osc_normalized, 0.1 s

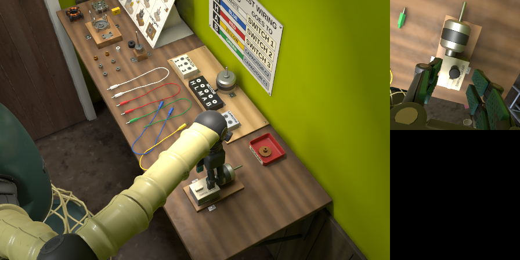R 696 -282 127, -1 0 -100, 18 -98 0, 55. Camera 473 -914 1246, 17 57 -80, 95 -31 -2

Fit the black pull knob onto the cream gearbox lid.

[0.000, -0.002, 0.093, 0.000, 0.000, 0.000, -0.26]
